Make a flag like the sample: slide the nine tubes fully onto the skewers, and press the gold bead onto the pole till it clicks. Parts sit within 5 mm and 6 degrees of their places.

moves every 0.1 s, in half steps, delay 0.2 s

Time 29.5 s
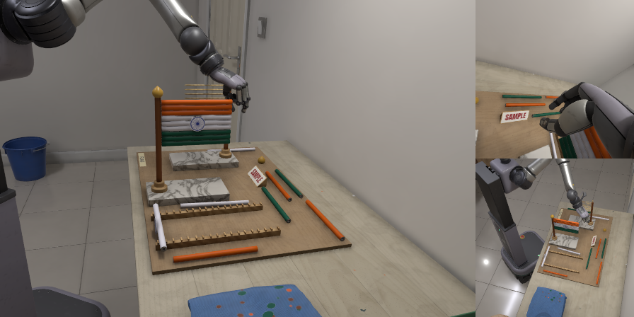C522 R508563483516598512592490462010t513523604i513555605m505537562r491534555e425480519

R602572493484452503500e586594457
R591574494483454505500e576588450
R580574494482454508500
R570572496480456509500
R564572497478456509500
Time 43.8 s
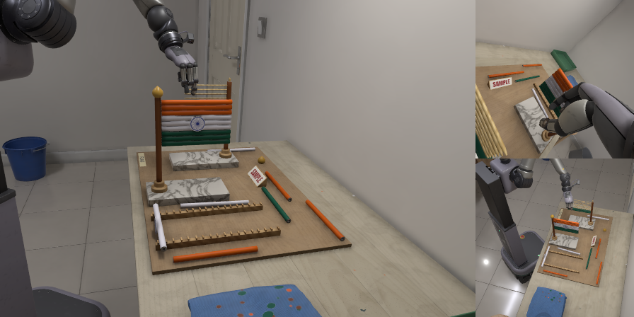C522 R472548485514599501563492423011t512523605i513556606m505537562r491534555e398454507

R614470421507454486500
R613480419507452486500e606512452
R611492420510452487500e614518431
R609504419510452489500e616522411
R608516421512452493500e619536401
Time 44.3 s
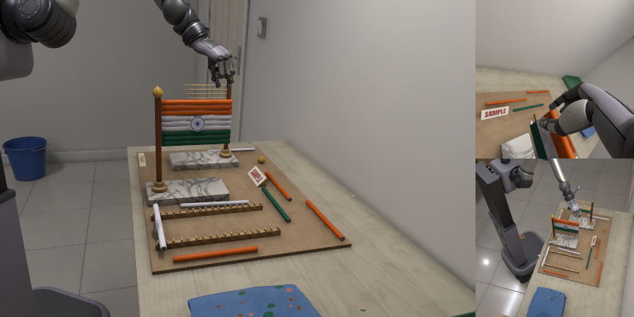C522 R497541468521597513585489448011t512523605i513556606m505537562r491534555e416454498

R604528423511452495500e618554404
R599542427510452498500e618580419
R593556434509452501500e612594417
R585574440505452502500e604606412
R576590448502452504500
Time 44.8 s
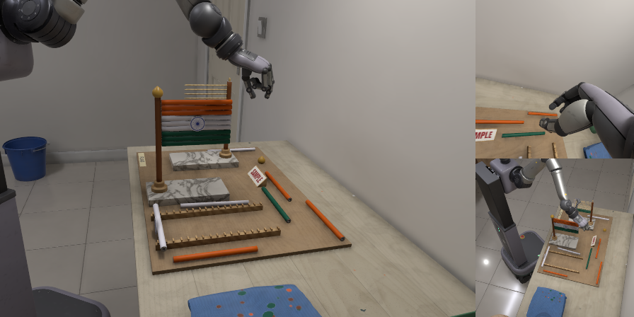C522 R516546456518595525596489475011t512523605i513556606m505537562r491534555e439465480

R558608458498452505500
R542622471492454508500
R524634485488458507500
R509638496483464507500
R494640507481470506500
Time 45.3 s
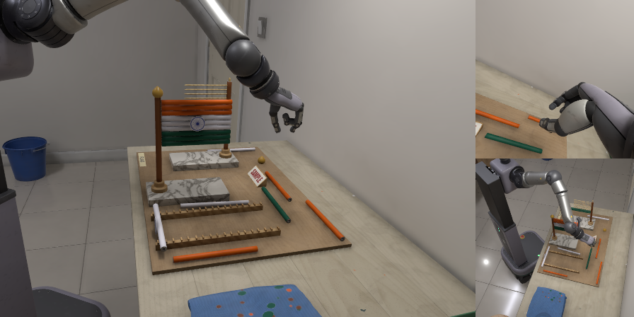C522 R529568446503596528599494510011t512523605i513556606m505537562r491534555e454488465

R486636513480474504500
R484622513483480501500
R485602511487486499500
R489576509
R492552506496496500500
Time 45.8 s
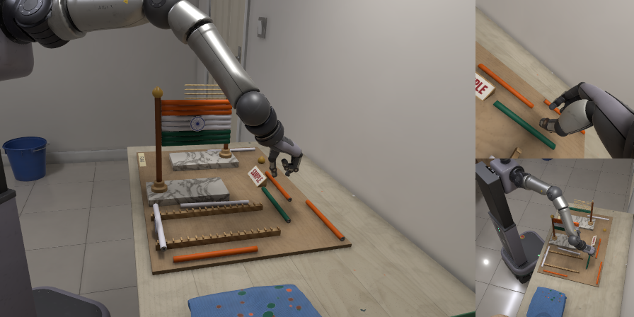C522 R528595448496599516596499528011t512523605i513556606m505537562r491534555e457504457

R495530504
hold
hold
hold
R496498502
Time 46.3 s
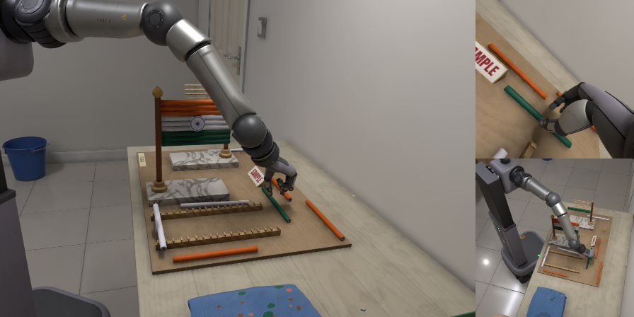C522 R527602448496599514595500530011t512523605i513556606m505537562r491534555e457509454

hold
R496500502
R496512502
R496526502497502499500
R496538502
R496538502
R496528502
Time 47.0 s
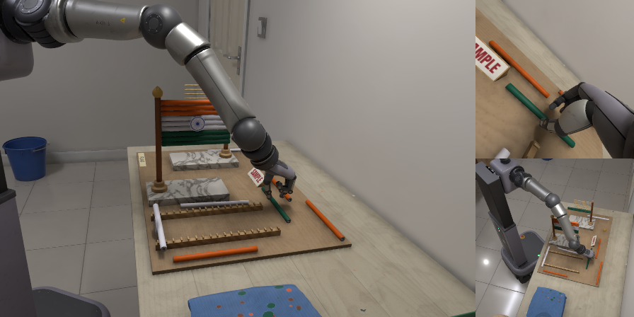C522 R527605448496599513596500529011t512523605i513556606m505537562r491534555e456511452

hold
hold
hold
hold
Rt500506500i500495500
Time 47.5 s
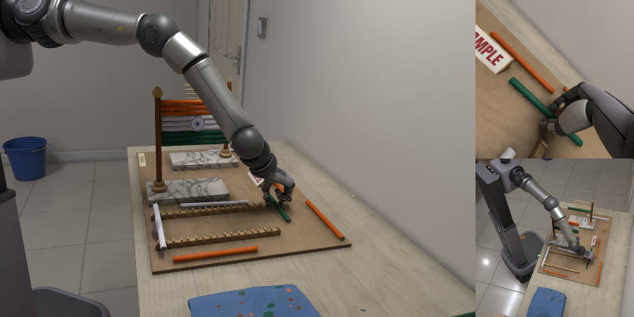C522 R527609448496599513596500529011t512522605i513556606m505537562r491534555e456515450

Rt500507500i500494500
Rt500508500i501494500
Rt500509499i501493500
Rt500509499i501494500
Rt500506499i500497499
Rt500505498r500500499
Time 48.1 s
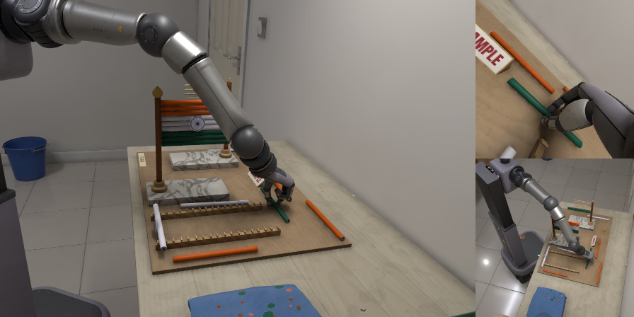C522 R527609448496599513596500529003t512527606i513549606m505537562r491534555e456515450

Rm500500499
hold
Rr500500499
hold
hold
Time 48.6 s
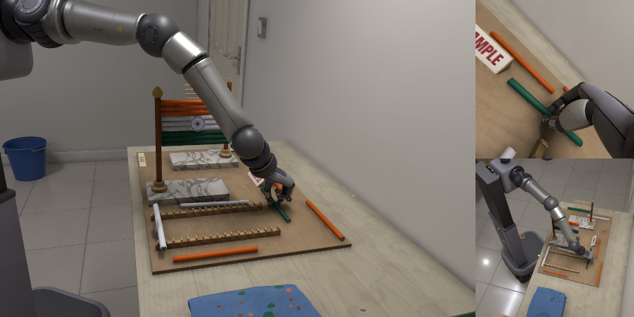C522 R527609448496599513596500529002t512528605i513549606m505537561r491534554e456515450

R501476506502504499500
R504448515502508499500e506452530
R515414535503516497500e507418547
R522392551505528496500
R528382566506538493500
R532382575508544492500
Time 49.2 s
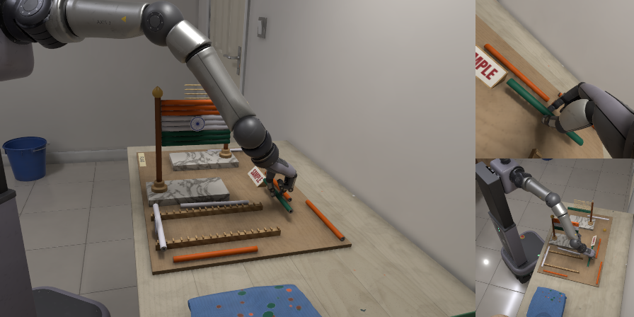C522 R530596454499599515598498519002t512528605i513549606m505537561r491534554e457505456

R533386582507546491500
R532390584505546491500
R527394582504548489500
R522398582502548490500
R513402577502550490500
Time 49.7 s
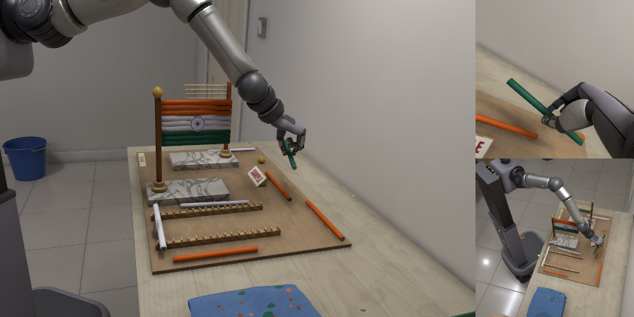C522 R537575469511598518599491488002t512528605i513549606m505537561r491534554e454486469

R505406572502550490500
R495412563501550491500
R484416559501548491500e464452553
R467424551499548494500
R453428542499550494500
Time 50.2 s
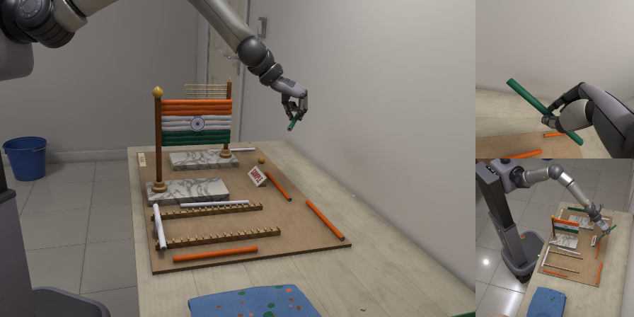C522 R538559482521597514590486458002t512528605i513549606m505537561r491534554e447475480

R432436529498550496500
R414444522497550497500
R392454512496548500500e431448547
R375464503496548502500e425448543
R361478496496544502500e420450537
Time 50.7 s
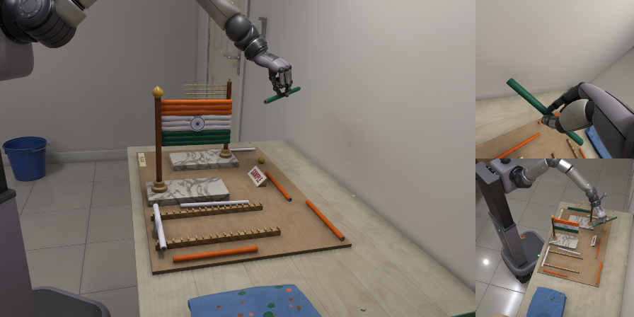C522 R523546487527596503568483429002t512528605i513549606m505537561r491534554e435465491

R356488494497540503500
R353498493497536503500
R352506496497532503500
R352514500497528503500e421476534
R352520505497524503500e424480531
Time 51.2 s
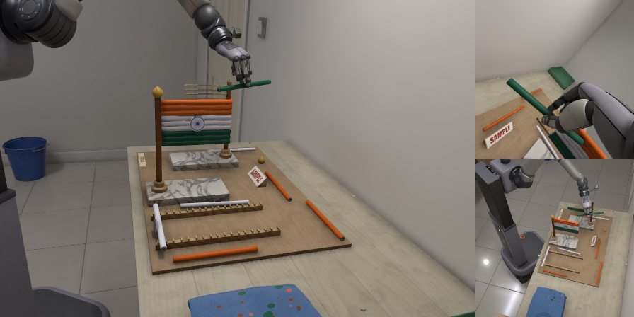C522 R498544486526596495549482415002t512528605i513549606m505537561r491534554e419456498

R354526510495520504500e424488531
R356530514494518502500e417500544
R357534518494516502500e416506547
R357538522496516502500
R361542525497514503500
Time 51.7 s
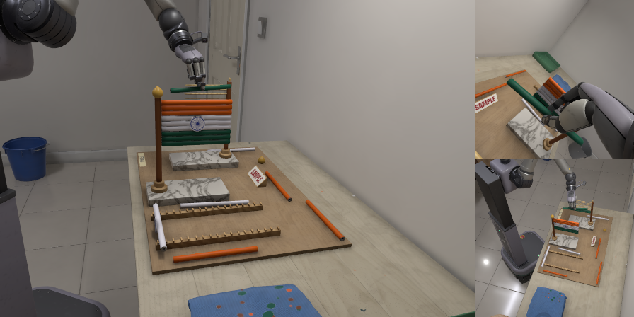C522 R467549488524596488536480409002t512528605i513549606m505537561r491534554e402454506

R361548527497512503500e439514531
R366554532495510504500e448520531
R374560537494510502500e460526534
R408562539494508502500
R445562539497506503500
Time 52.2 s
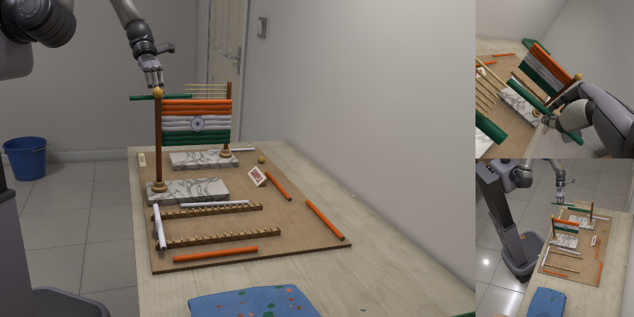C522 R443558492523596483529477407002t512528605i513549606m505537561r491534554e389457513

R484550533499504503500
R508534525
R514518513
hold
hold
